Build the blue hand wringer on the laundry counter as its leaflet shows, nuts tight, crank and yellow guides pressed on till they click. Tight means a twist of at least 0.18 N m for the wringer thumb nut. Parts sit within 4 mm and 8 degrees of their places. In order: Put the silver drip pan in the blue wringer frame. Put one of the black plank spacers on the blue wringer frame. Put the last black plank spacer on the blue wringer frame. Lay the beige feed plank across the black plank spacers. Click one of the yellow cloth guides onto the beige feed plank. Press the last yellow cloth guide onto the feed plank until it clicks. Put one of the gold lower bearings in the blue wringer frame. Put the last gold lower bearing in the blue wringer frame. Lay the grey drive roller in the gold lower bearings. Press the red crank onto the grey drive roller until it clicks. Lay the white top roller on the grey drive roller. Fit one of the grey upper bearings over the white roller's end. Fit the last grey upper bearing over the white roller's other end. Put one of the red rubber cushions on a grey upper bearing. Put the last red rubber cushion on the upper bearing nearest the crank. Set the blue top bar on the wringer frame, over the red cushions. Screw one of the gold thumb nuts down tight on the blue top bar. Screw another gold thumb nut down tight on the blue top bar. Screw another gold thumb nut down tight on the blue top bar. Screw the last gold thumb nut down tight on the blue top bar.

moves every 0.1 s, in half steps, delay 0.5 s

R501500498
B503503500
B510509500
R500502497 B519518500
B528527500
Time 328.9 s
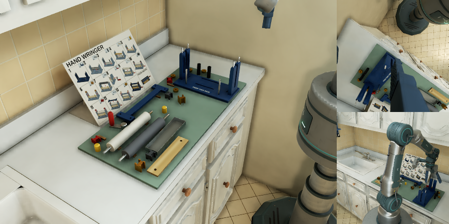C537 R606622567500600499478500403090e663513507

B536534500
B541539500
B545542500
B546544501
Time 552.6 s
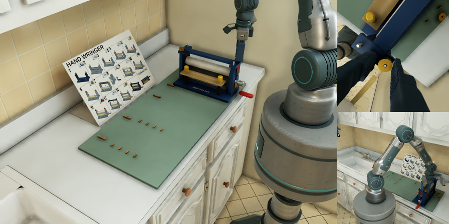C537 R583662578500600504496496600033e603527515

R496500485499388502500
R497500483499388502500
R501500481500388500500
R504500481500388500500
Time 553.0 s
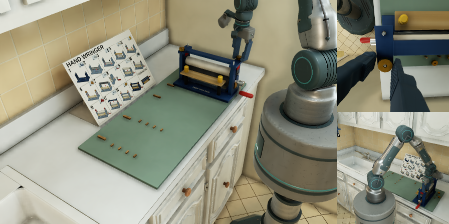C537 R580662576496600503422495563033e603527515

R507500483500386500500
R511500485500386500500
R512500487500388500500
R514502491498388499500
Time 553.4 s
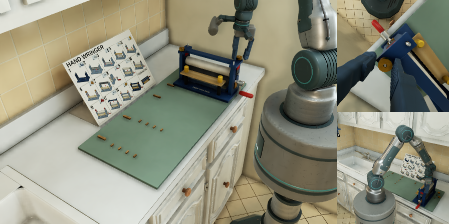C537 R580662574495600499400495495033e603527515

R515502493498388499500
R518500496500388500500
R518500499500388500500
R516500502500388500500
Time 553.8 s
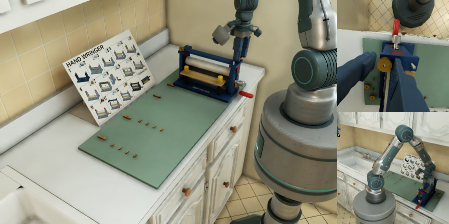C537 R581662571497600496447495416033e603526514

R512500507501386498500
R511500508501386498500
R510500510501388498500
R507500510500396500500
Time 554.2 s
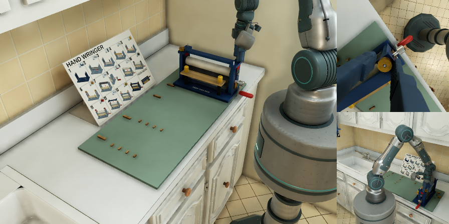C537 R585662570501600495528495404033e604526514

R505500506500434500500
hold
hold
hold
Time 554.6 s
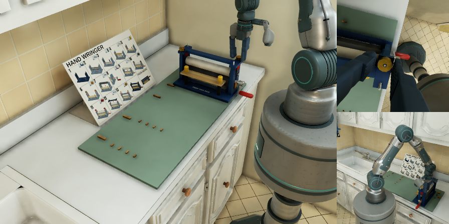C537 R587662572505600497590495457033e604526514

R497500498500500500487
R495500496500508500500
R495502494500548500500
R497502488500590500500
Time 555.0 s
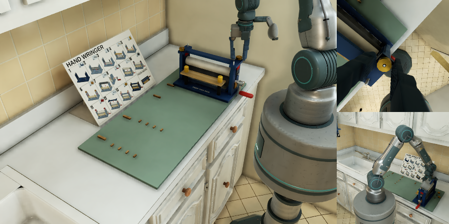C537 R588662574505600499599495485033e604527515

R495502486500610500500
R494502488500612500495
R491500491500612500500
R490500493500612500500
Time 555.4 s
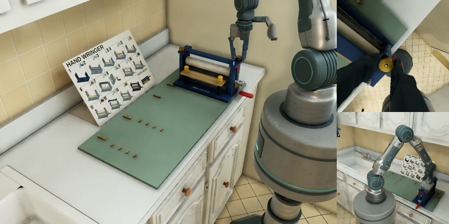C537 R587662573505600498596495471025e603527515

R491500496499614502500
R490500497500614503500
R490502500502612501500
R492502501500612500500
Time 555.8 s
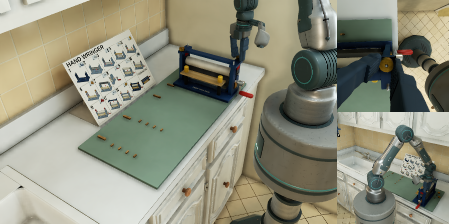C537 R585662571503600495553494415024e603527515

R492500504500612500500
R494500505502614501500
R497500508502614501500
R499500509502612501500
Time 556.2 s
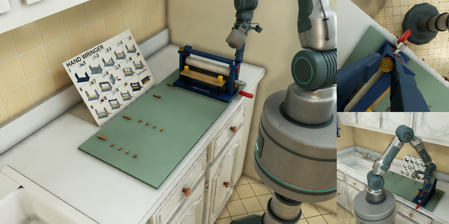C537 R582662571499600494461494408024e603527515

R501500508500612500500
R504500508500612500500
R507500508502614501500
R510500507503614500500
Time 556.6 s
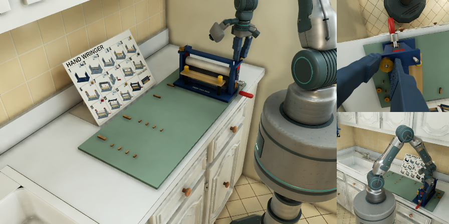C537 R581662573496600497409495458024e603527515

R511500505501612498500
R512500504500612500500
R513500499500612500500
R514500498500612500500
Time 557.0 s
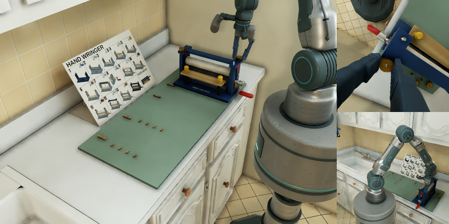C537 R581662576495600501413495550024e604527515

R514500495498612499500
R515500493498614499500
R511500491498614499500
R511500491498604499510
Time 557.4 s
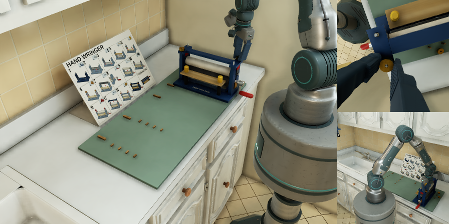C537 R583662577498600504480495598024e604527515

R509500494498566499509
R507500500500516500500
R502500504500456500500
R494502505500410500500
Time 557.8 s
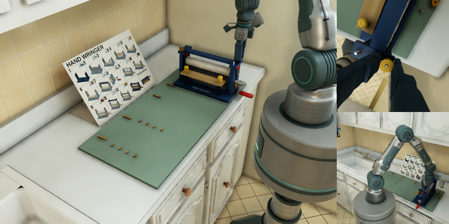C537 R585662577502600504560496580024e604527515

R486502505500390500500
R485500504500386500500
R486500499502386501500
R487500498502386501500
